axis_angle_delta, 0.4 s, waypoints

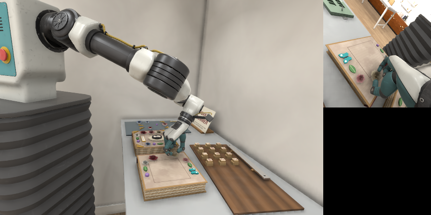R 191 -488 55, 0 0 -100, -83 56 0, 16, tips 17 25 107, 17 67 108, 6 45 63, -10 43 56, -22 42 51. Base. Camera -429 -637 398, 92 32 -23, 34 -94 5

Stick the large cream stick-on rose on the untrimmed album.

position: 0.1 0.1 -1.8; rotation: -0.94 -0.33 -0.02 0.5; gripper: 0.1; thumb: 0.0 0.7 -0.3; index: 0.1 -0.7 -0.3; middle: 0.0 0.0 0.0; ring: 0.0 0.0 0.0; little: 0.0 0.0 0.0
base: 0.0 0.0 0.0
